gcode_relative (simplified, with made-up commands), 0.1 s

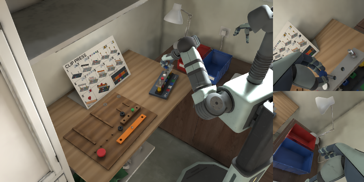R 428 -350 317, 0 0 -100, 100 0 0, 81, tips 13 -10 103, 18 89 104, 3 90 105, -11 90 102. L 586 69 149, 1 -1 -100, -82 -58 0, 11, tips 13 -27 104, 20 -51 105, 5 -51 105, -8 -36 47. Base. Camera -394 822 1091, 64 -35 -69, -48 -88 0

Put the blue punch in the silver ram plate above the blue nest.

T2 G91 G1 X0.1 Y0.0 Z-2.4 A0.1 B0.2 C0.0 S0.0
